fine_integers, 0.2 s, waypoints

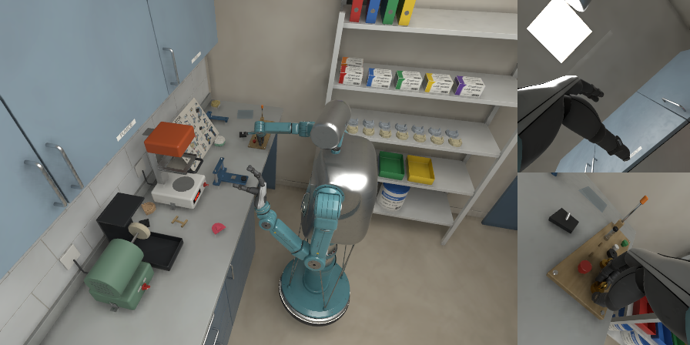R 496 -544 927, 0 0 -100, 4 -100 0, 16, tips 15 32 124, 24 64 125, 6 62 124. L 384 217 1345, 85 -6 52, 53 9 -84, 96, tips 15 12 123, 21 -106 124, 4 -106 125. Base. Camera 108 1048 2183, 18 -71 -68, -97 -24 -1
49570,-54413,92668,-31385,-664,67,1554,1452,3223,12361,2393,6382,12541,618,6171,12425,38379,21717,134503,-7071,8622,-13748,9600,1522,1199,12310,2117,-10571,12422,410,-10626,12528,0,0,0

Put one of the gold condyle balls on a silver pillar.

49572,-54407,92900,-31373,-669,71,54,1753,5633,11442,2169,4918,12067,606,5243,12005,38384,21705,134506,-7072,8622,-13748,9600,1522,1197,12310,2116,-10568,12423,410,-10623,12529,8,18,0
